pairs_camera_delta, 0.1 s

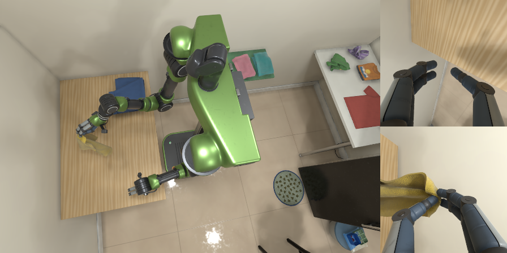R -559 35 1012, -81 59 -3, -8 -17 -98, 0, tips 0 -18 142, 12 -4 144, -12 -3 145. L -338 392 1218, -65 40 65, 69 -4 72, 26, tips 0 22 145, 12 -21 147, -12 -21 146. Base. Camera 1524, 9 -29 -95

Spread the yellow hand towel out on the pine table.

R: position x=+4 y=+3 z=-2 rotation rx=+0.1 ry=-0.1 rz=+0.0 thumb thumb_x=+0 thumb_y=+24 thumb_z=-12 index index_x=+0 index_y=-19 index_z=-12 middle middle_x=+0 middle_y=-20 middle_z=-13 | L: position x=+3 y=+3 z=+0 rotation rx=+0.1 ry=-0.1 rz=+0.0 grip=+1 thumb thumb_x=+0 thumb_y=+0 thumb_z=+0 index index_x=+0 index_y=+0 index_z=+0 middle middle_x=+0 middle_y=+0 middle_z=+0 | base forward=+0 left=+0 turn_left=+0.0
